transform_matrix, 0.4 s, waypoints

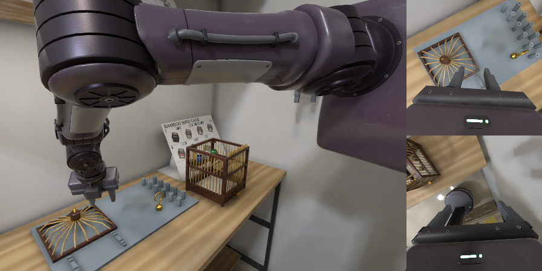R 439 -311 414, 0 0 -100, 0 -100 0, 110. L 491 526 131, 45 -15 -88, -25 -97 3, 46. Base. Camera -112 544 487, 83 -50 -27, -51 -86 4
right matrix: 1.000 0.000 -0.001 0.439 0.000 -1.000 0.001 -0.311 -0.001 -0.001 -1.000 0.414; gripper: 0.110
left matrix: 0.857 -0.253 0.449 0.491 -0.209 -0.967 -0.147 0.526 0.471 0.032 -0.881 0.131; gripper: 0.046
base: 0.000 0.000 0.000

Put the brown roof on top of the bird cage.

right matrix: 1.000 0.000 -0.001 0.439 0.000 -1.000 0.002 -0.312 -0.001 -0.002 -1.000 0.414
left matrix: 0.905 -0.118 0.408 0.543 -0.108 -0.993 -0.047 0.606 0.410 -0.002 -0.912 0.130
